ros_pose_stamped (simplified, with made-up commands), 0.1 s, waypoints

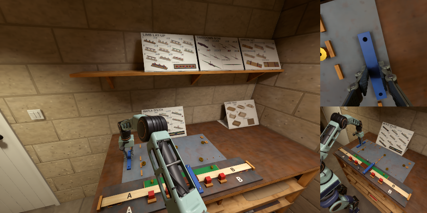R 630 204 32, 0 1 -100, 0 100 1, 25. Base. Camera 10 114 691, 90 -21 -39, -23 -97 0
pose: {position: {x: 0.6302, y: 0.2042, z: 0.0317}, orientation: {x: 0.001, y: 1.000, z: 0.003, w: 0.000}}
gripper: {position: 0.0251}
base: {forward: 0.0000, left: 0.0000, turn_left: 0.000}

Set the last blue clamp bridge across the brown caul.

pose: {position: {x: 0.6302, y: 0.2042, z: 0.0328}, orientation: {x: 0.005, y: 1.000, z: 0.003, w: -0.004}}
gripper: {position: 0.0143}
base: {forward: -0.0005, left: 0.0003, turn_left: 0.000}
